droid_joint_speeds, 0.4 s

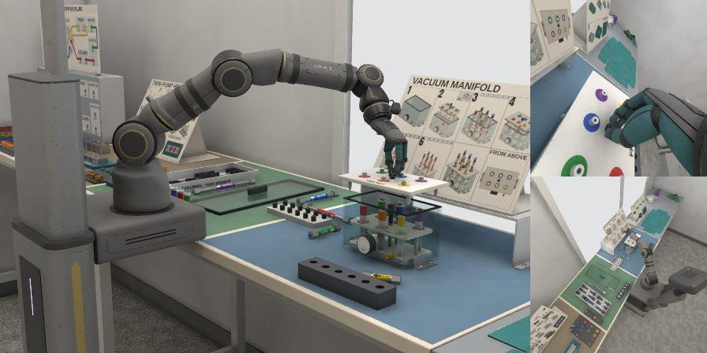R joints 44 47 19 55 -54 74 86, 473 -404 198, -2 -2 -100, -27 -96 3, 10, tips 13 27 104, 17 49 105, 3 50 105. Torso joints 583. Base. Camera -721 -1450 553, 60 76 -23, 78 -62 0

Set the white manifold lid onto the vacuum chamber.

[0.05, 0.01, 0.10, 0.01, -0.08, 0.02, 0.04, 1.00, 0.000, 0.000, 0.000, 0.000, 0.000, 0.000, 0.000, 0.000, 0.000, 0.001, 0.000, 0.000, 0.000]
